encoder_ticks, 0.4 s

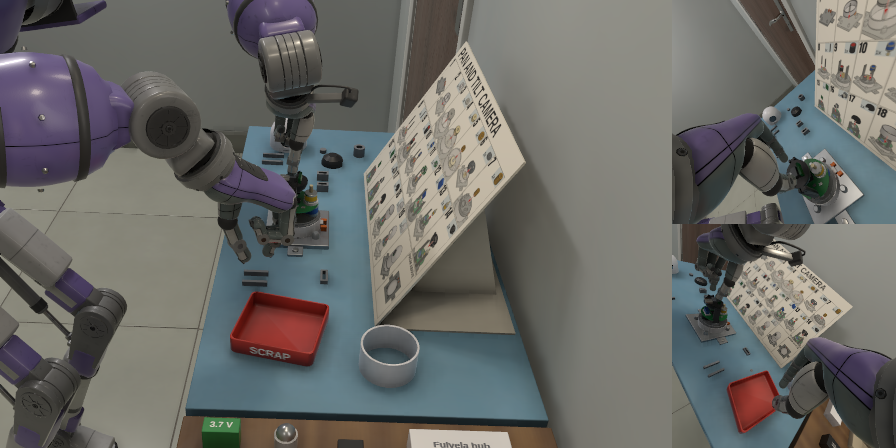R joints 143 67 -114 107 93 -46 5, 540 -241 152, 0 0 -100, 82 57 0, 5, tips 15 32 124, 16 61 125, 7 44 74, -10 40 66. L joints 135 0 -114 69 103 -109 158, 524 31 127, -8 -1 -100, 11 -99 0, 11, tips 15 -29 125, 15 -65 126, 6 -43 73, -10 -40 66. Torso joints 353. Base. Camera 721 -887 633, -11 83 -55, 98 17 6
3670,2808,752,3270,3111,1520,2109,5,15,32,124,16,61,125,7,44,74,-10,40,66,3581,2044,751,2827,3217,805,3841,11,15,-29,125,15,-65,126,6,-43,73,-10,-40,66,353,0,0,2048

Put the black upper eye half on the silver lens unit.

3670,2808,752,3270,3111,1520,2109,5,15,32,124,16,61,125,7,43,73,-10,40,66,3583,2043,750,2825,3217,798,3834,12,15,-26,125,15,-67,125,6,-44,73,-10,-40,66,353,0,0,2048
